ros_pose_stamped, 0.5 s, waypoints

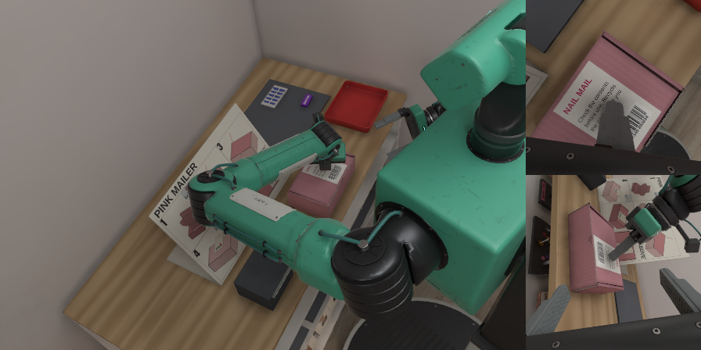R 426 -252 145, 47 84 -28, 35 12 93, 110. L 526 -107 89, 25 -25 -94, -72 -70 -1, 0. Base. Camera -123 524 1232, 52 -33 -79, -67 -73 -14
right_pose: {position: {x: 0.4261, y: -0.2519, z: 0.1451}, orientation: {x: 0.296, y: 0.744, z: 0.594, w: 0.079}}
right_gripper: {position: 0.1100}
left_pose: {position: {x: 0.5260, y: -0.1074, z: 0.0895}, orientation: {x: 0.906, y: -0.384, z: 0.165, w: 0.066}}
left_gripper: {position: 0.0000}
base: {forward: 0.0000, left: 0.0000, turn_left: 0.000}

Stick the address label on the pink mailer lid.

right_pose: {position: {x: 0.4254, y: -0.2516, z: 0.1453}, orientation: {x: 0.296, y: 0.744, z: 0.595, w: 0.076}}
left_pose: {position: {x: 0.4911, y: -0.1189, z: 0.0835}, orientation: {x: 0.906, y: -0.384, z: 0.165, w: 0.066}}
base: {forward: -0.0005, left: 0.0007, turn_left: -0.001}
